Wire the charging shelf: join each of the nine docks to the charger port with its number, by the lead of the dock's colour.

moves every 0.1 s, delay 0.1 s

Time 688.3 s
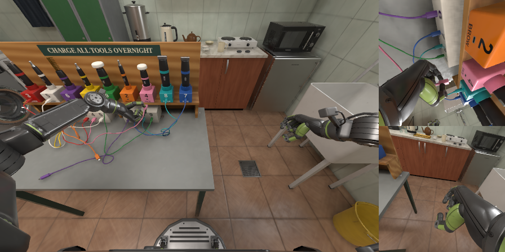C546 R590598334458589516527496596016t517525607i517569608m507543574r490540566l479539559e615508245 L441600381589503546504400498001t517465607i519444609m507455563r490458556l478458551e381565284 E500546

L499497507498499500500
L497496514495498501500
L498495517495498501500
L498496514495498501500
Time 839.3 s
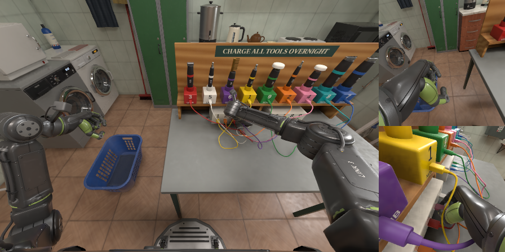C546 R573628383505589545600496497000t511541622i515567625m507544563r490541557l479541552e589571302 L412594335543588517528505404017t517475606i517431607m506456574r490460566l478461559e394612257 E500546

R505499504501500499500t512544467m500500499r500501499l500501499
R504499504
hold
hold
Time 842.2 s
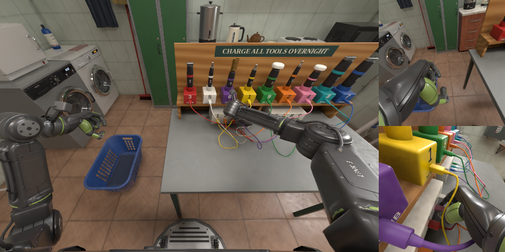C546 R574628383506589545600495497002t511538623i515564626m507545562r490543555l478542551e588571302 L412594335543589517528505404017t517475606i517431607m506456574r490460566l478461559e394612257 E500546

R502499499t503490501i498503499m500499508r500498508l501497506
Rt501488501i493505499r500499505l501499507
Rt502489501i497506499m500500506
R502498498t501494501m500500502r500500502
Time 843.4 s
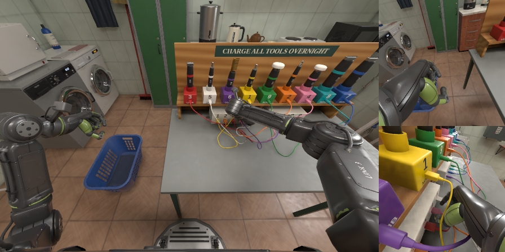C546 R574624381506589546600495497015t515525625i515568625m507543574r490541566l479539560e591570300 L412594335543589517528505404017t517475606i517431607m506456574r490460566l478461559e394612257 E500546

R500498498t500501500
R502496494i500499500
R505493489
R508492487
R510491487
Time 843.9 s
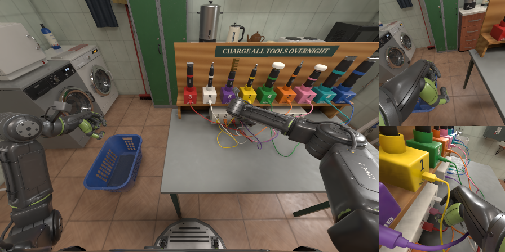C546 R576622378506589546600495497014t515526625i515568625m507543574r490541566l479539560e595569298 L412594335543589517528505404017t517475606i517431607m506456574r490460566l478461559e394612257 E500546

R512490487
R514490486e516491490
R514489487
R514486487
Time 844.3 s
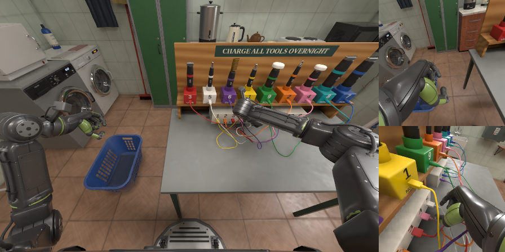C546 R581618372506589546600495497014t515526625i515568625m507543574r490541566l479539560e602565294 L412593335543589517528505404017t517475606i517431607m506456574r490460566l478461559e393612257 E500546

R512481488
R511477490
R508474491
R504472491
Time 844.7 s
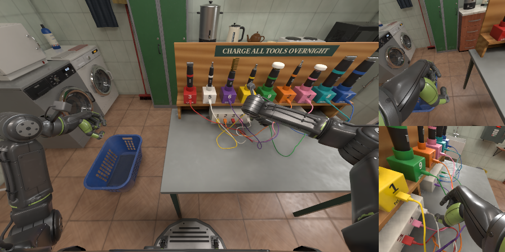C546 R586609368505589546600495497014t515526625i515568625m507543574r490541566l479539560e607562290 L412593335543589517528505404017t517475606i517431607m506456574r490460566l478461559e393612257 E500546

R499470492
R495470493e500487501
R488471495e496487505
R480475497e491489510
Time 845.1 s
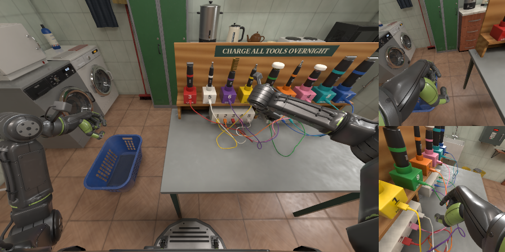C546 R585597365505589546600495497014t515526625i515568625m507543574r490541566l479539560e608557290 L412594335543589517528505404017t517475606i517431607m506456574r490460566l478461559e394613256 E500546

R469486499
R461493502
R457498504
R457501503e468498523
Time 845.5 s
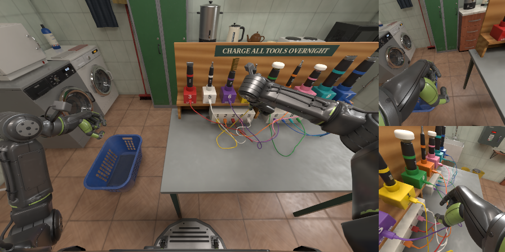C546 R570591366505589546600495497014t515526625i515568625m507543574r490541566l479539560e598556298 L412593335543589517528505404017t517475606i517431607m506456574r490460566l478461559e393612257 E500546

R458501503e468491521
R459500503e468488518 Le500499500
R464502504e469494516
R470506506e473501513
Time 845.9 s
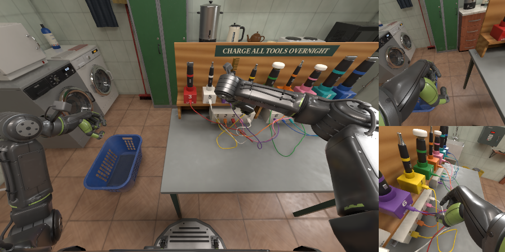C546 R552592368506589546600495497014t515526625i515568625m507543574r490541566l479539560e584552306 L412594335543589517528504404017t517475606i517431607m506456574r490460566l478461559e394612257 E500546

R481512509e479504509
R491515511
R497515511
R499514509
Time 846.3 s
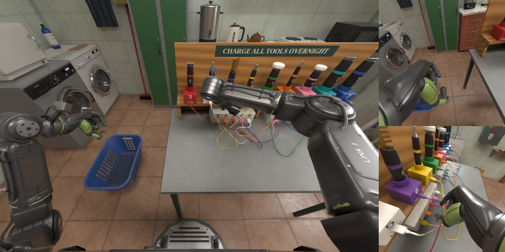C546 R544598372506589545600495497014t515526625i515568625m507543574r490541566l479539560e577555309 L412594335543589517528504404017t517475606i517431607m506456574r490460566l478461559e394612257 E500546

R501508505
hold
hold
hold
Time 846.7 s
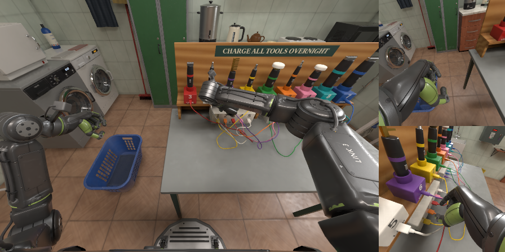C546 R544601374506589546600495497014t515526625i515568625m507543574r490541566l479539560e576556309 L412594335543589517528505404017t517475606i517431607m506456574r490460566l478461559e394612257 E500546

hold
hold
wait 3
R500508502
R500516506
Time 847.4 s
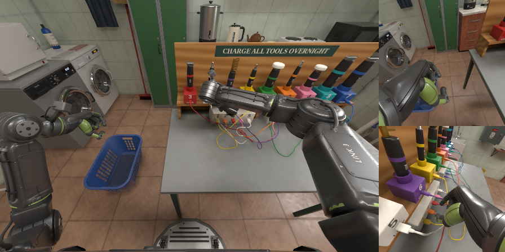C546 R544602375505589546600495497014t515526625i515568625m507543574r490541566l479539560e576557309 L412594335543589517528505404017t517475606i517431607m506456574r490460566l478461559e394612257 E500546

R500520508
R501520507
R503519505
R506517504
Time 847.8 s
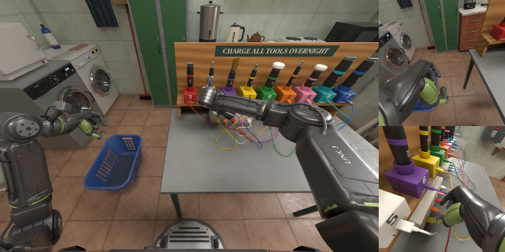C546 R544611378506589546600495497014t515526625i515568625m507543574r490541566l479539560e574562310 L412594335543589517528504404017t517475606i517431607m506456574r490460566l478461559e394612257 E500546

R508516503
R510516503e503505498
R509513503
R508510502
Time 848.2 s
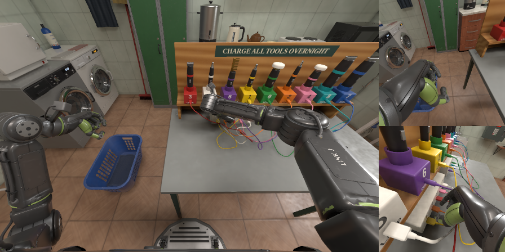C546 R547618380506589546600495497014t515526625i515568625m507543574r490541566l479539560e574564309 L412594335543589517528505404017t517475606i517431607m506456574r490460566l478461559e394612257 E500546

R507509501
R507508501
R508508501
R507507501
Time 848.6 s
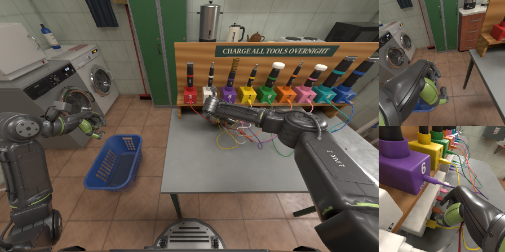C546 R550623381506589546600495497014t515526625i515568625m507543574r490541566l479539560e575567308 L412594335543588517528505404017t517475606i517431607m506456574r490460566l478461559e394612257 E500546

R505503500i499499500
hold
R501499499
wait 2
R501503500500500501500
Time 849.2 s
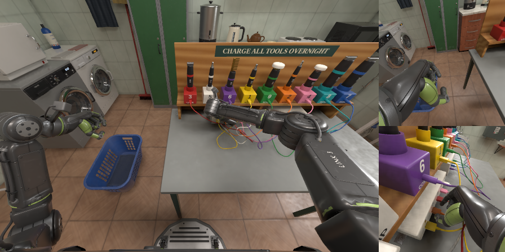C546 R551624381506589546600495497014t515526625i515567625m507543574r490541566l479539560e575567308 L412594335543589517528505404017t517475606i517431607m506456574r490460566l478461559e394612257 E500546

R501507501
R501507501
R501506501
R501504501
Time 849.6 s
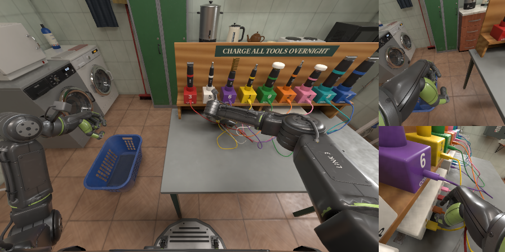C546 R551627382505589546600496497014t515526625i515567625m507543574r490541566l479539560e575569308 L412594335543589517528505404017t517475606i517431607m506456574r490460566l478461559e394612257 E500546

R501502500
hold
hold
Rt500506500i501495500
hold
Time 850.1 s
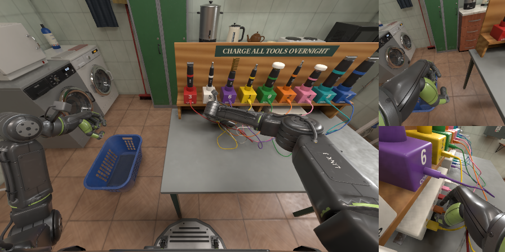C546 R551628382505589546600496497013t515527625i515566625m507543574r490541566l479539560e574569308 L412594335543589517528505404017t517475606i517431607m506456574r490460566l478461559e394612257 E500546

Ri501495500
Rt499500500i500495500
Ri500495500
Rt500508498i500493498
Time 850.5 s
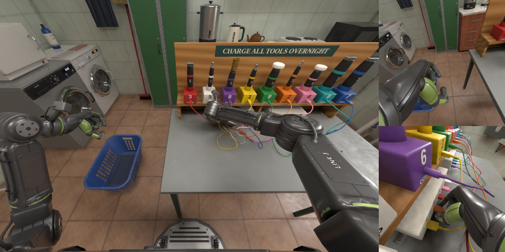C546 R551628382505589546600496497007t515530625i515561626m507543574r490541566l479539560e574569308 L412594335543589517528505404017t517475606i517431607m506456574r490460566l478461559e394612257 E500546

Rt502523492i503480492m500500497r500500498l500500498
Rt504535485i506469484r500500497l501500497
R500499500t505538482i507466481m500500497
R500499501i507467482m500500497r500500497l501501497
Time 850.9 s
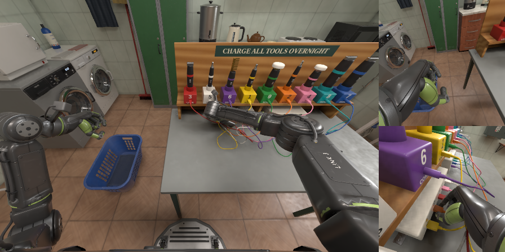C546 R551628382505589546600496497003t515533624i516559625m507543572r490541563l479539557e574569308 L412594335543589517528505404017t517475606i517431607m506456574r490460566l478461559e394612257 E500546

R500499502m500500497r500500497
R499498503i507466482m500500497l500500498
R499499503m500500497r500500497l500500498
R499499504
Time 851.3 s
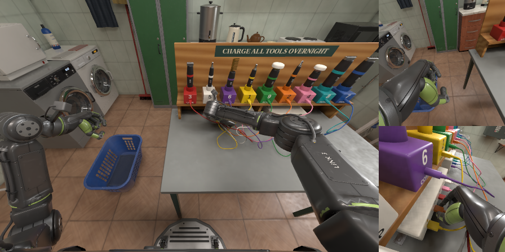C546 R551628383505589545600496497003t514534624i516560626m507544568r490541560l479540555e573569309 L412593335543589517528505404017t517475606i517431607m506456574r490460566l478461559e394612257 E500546

R499499505t506536483i507465481m500500497r500501497l500501498
R498499505
Rm500500497l500501498
Rr499501499
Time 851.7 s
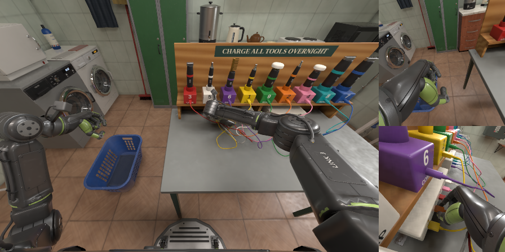C546 R551628384506589545600495496002t512535624i515561626m507544564r490541557l478541552e572570309 L412593335543589517528505404017t517475606i517431607m506456574r490460566l478461559e393612258 E500546

R498499504
Rm500501499r499501499l500501499
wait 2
R498499503t507534484i507465482r500501499
R499499502t507533485i507466483
R500499500
